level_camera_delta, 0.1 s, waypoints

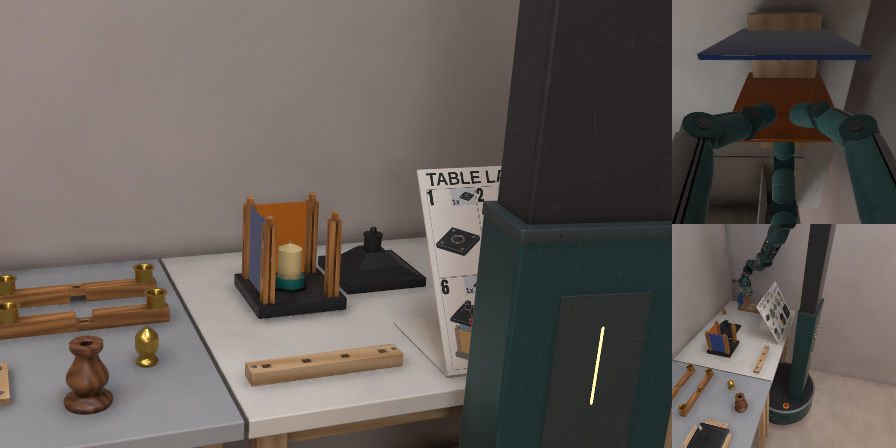R 411 465 1605, 2 100 -6, 99 -3 -15, 15, tips 0 -16 152, 13 7 153, -14 8 153. Base. Camera 1350, 2 31 95, 100 -5 0

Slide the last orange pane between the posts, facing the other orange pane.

R500500500501499500485t500509500i493496500m506496500 B500500500
